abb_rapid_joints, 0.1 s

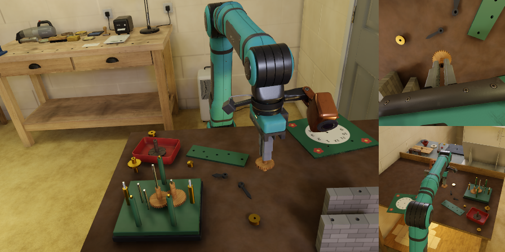R joints -16 9 84 0 87 -92, 728 190 1007, 0 0 -100, -95 -30 0, 10. Base. Camera 1335 164 1453, -83 -21 -51, -19 98 -10
MoveAbsJ [-15.9,9.3,83.9,0.1,86.7,-91.6], vmax, fine, tool0;
g_MoveTo 10.5;
Set_base [0.0,0.0,0.0];

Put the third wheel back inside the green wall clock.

MoveAbsJ [-15.9,9.7,78.0,0.0,92.3,-91.6], vmax, fine, tool0;
g_MoveTo 0.5;
Set_base [-0.1,0.1,0.0];
